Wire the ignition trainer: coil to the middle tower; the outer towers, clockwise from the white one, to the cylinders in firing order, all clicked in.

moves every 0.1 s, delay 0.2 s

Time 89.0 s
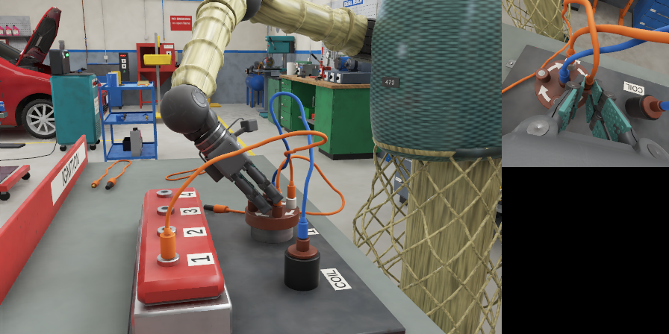C514 R506567453565575512518500402015e492467549

R501498500500500500500
hold
hold
R501499500500500499510
R501500499
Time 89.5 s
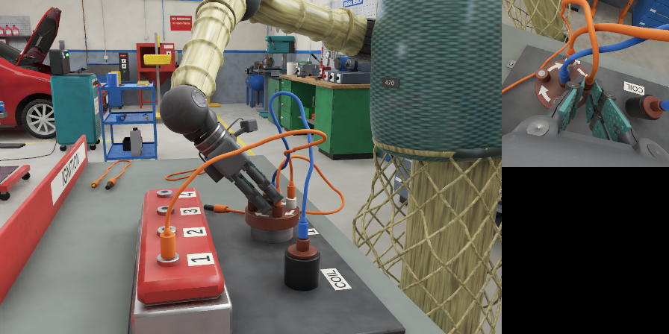C514 R506567453565575512518500402015e492466549

R500500500500500500500
R500501500
hold
hold
hold
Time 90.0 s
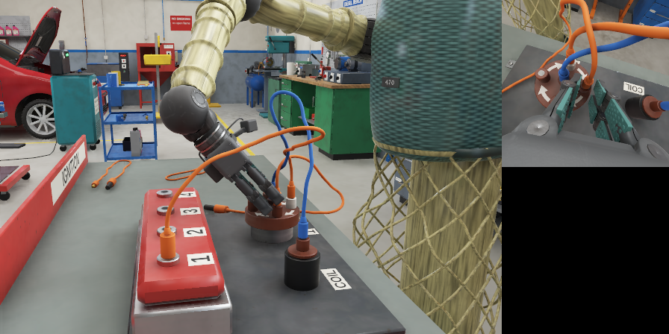C514 R506567453565575512518500402025e492467549

hold
hold
hold
R500500501
hold
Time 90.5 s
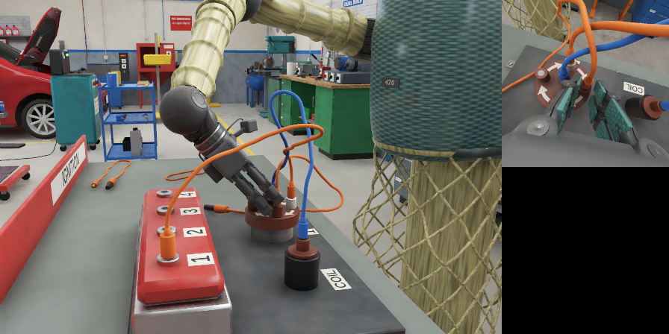C514 R506567453565575512518500402025e492467549

hold
hold
hold
hold
hold
